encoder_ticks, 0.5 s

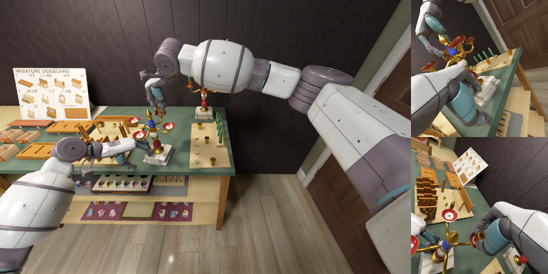R joints 116 39 -81 94 66 -68 40, 855 -97 226, 0 0 -100, 95 30 0, 11, tips 14 43 152, 34 72 153, 9 78 154. L joints 65 28 -31 94 79 -65 -41, 769 41 42, 13 -34 -93, -30 88 -36, 61, tips 22 -17 153, 30 -99 155, 6 -99 154. Torso joints 418. Base. Head -24 40. Camera 217 -35 560, 71 -32 -63, -41 -91 0
3372,2495,1130,3115,2798,1273,2500,11,14,43,152,34,72,153,9,78,154,2792,2370,1695,3116,2949,1306,1576,61,22,-17,153,30,-99,155,6,-99,154,418,0,0,2048,1773,2498

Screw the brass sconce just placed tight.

3386,2482,1110,3116,2759,1233,2607,0,27,72,141,31,61,149,8,62,147,2798,2367,1682,3103,2938,1293,1583,46,22,-17,153,30,-99,155,7,-90,155,416,0,0,2048,1773,2498
